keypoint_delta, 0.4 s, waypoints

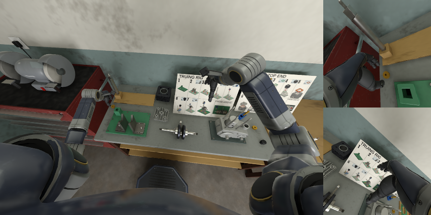R 238 401 381, 0 100 0, 11 0 99, 96, tips 15 -12 123, 21 106 124, 4 106 125, -13 107 122, -28 104 102. L -394 649 499, 0 100 0, 24 0 -97, 48, tips 15 -15 124, 24 -78 126, 6 -78 125, -10 -40 66, -21 -39 59. Base. Camera 729, 0 82 57, 100 0 0

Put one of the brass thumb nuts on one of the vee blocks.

R500500500500500500500500500 L498503504500500504502500495t500500500i500500500m500500500r500500500l500500500 B500500500
